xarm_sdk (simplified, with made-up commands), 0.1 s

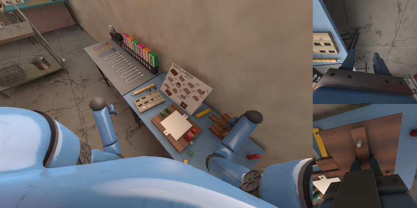R 429 -469 142, 6 -4 -100, -68 -73 -1, 30. L 384 381 198, 21 12 -97, -48 88 1, 52. Base. Camera 100 10 870, 53 8 -84, 16 -99 0
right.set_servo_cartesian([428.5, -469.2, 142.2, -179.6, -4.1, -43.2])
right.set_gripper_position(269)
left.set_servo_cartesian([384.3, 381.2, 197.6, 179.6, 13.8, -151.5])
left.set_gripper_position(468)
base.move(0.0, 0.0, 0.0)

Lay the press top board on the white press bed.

right.set_servo_cartesian([452.8, -426.0, 170.5, -178.2, -7.1, -43.4])
right.set_gripper_position(0)
left.set_servo_cartesian([383.6, 381.5, 197.6, 179.6, 13.8, -151.5])
